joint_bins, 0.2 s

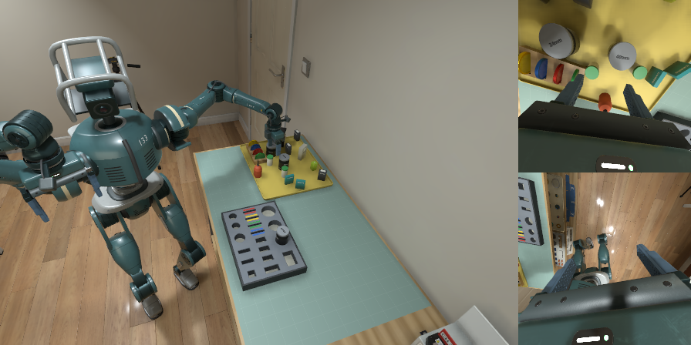R joints 158 40 -120 94 -41 106 -133, 355 -218 455, 0 0 -100, 0 -100 0, 110. L joints 82 116 -87 100 -90 83 56, 216 634 126, 2 6 -100, 96 -29 0, 73. Torso joints 385. Base. Camera 1002 -220 984, -54 52 -66, 68 73 2

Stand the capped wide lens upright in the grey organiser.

128 128 128 128 128 128 128 255 126 137 122 106 138 124 96 168 128 128 128 128
